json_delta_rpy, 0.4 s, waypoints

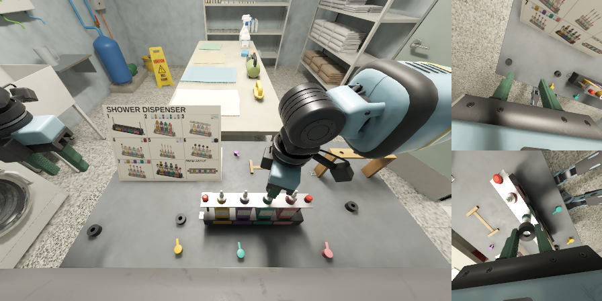R 366 -119 996, 1 -1 -100, -94 35 -1, 33. L 381 357 1055, 1 -1 -100, 15 -99 1, 52. Base. Head 0 48. Camera 183 0 1333, 67 0 -74, 0 -100 0

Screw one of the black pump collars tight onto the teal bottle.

{"right": {"position": {"x": 0.8, "y": -0.1, "z": -32.3}, "rotation": {"roll": 0.0, "pitch": 0.0, "yaw": -0.1}, "grip": 0.00}, "left": {"position": {"x": 0.0, "y": 0.0, "z": -0.1}}}
